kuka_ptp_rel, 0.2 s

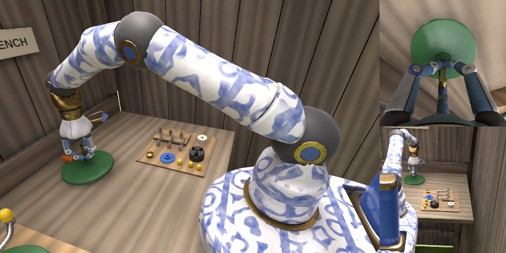R joints -2 59 -17 63 16 60 -130, 656 -71 59, -1 0 -100, -42 91 0, 3, tips 0 -9 146, 9 5 146, -9 5 146. Torso joints 592. Base. Camera 189 354 506, 21 -83 -52, -97 -26 3

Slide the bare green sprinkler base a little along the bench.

PTP_REL {A1 0.19, A2 -2.46, A3 0.97, A4 4.13, A5 -0.63, A6 -1.83, A7 -3.82}
GRIP(26.5)
